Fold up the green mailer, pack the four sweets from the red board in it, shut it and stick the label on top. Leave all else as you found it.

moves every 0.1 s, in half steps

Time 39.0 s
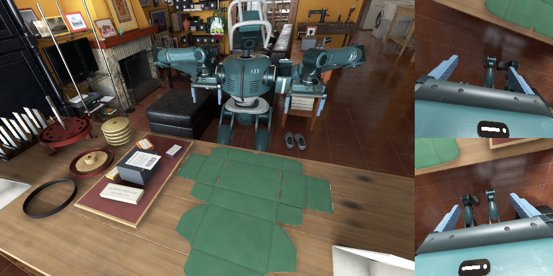C536 R492607466500600500404500530110e438566516 L589609432500600500404500528110e650568475

hold
R500496500 L500496500
R500484500e500484500 L500484500e500484500
R500466500e500466500 L500466500e500466500
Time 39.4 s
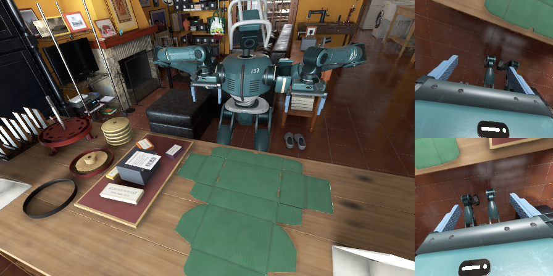C536 R492605466500600500404500530110e438565516 L589607432500600500404500529110e650567475

R500452500e500454500 L500452500e500454500
R500446500e502452501 L500448500e498452499
R500450500e502454501 L500450500e498454499
R500454500e500456500 L500454500e500456500
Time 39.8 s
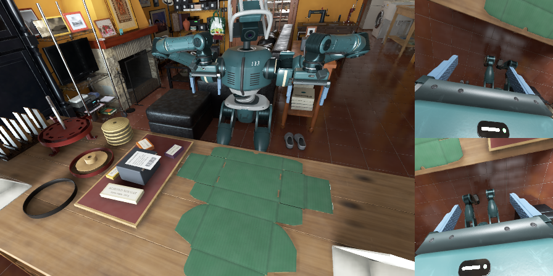C536 R492594466500600500404500530110e439555516 L589596432500600500404500529110e649557475

R500456500e500456500 L500454500e500456500
R500456500e500456500 L500456500e500456500
R500460500e500458500 L500460500e500458500
R500468500e498460499 L500468500e502460501
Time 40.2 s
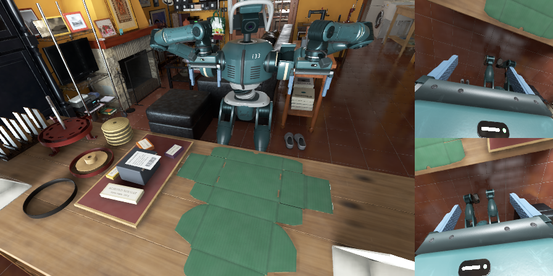C536 R492585466500600500404500530110e439546516 L589587432500600500404500529110e649548475

R500482500e498472499 L500482500e503472499
hold
hold
hold
